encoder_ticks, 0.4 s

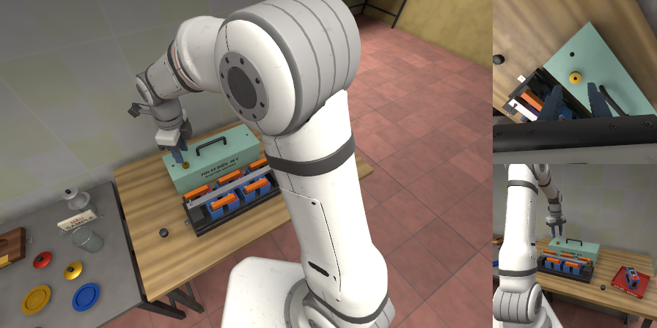R joints -51 25 100 0 55 -41, 395 407 902, 0 0 -100, 100 3 0, 36. Torso joints 387. Base. Head 8 53. Camera -2 161 1410, 60 9 -79, 14 -99 0
1472,2327,3187,2046,2677,1580,36,387,0,0,2048,2140,2646

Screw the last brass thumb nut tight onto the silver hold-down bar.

1471,2338,3194,2046,2658,1504,36,387,0,0,2048,2138,2645
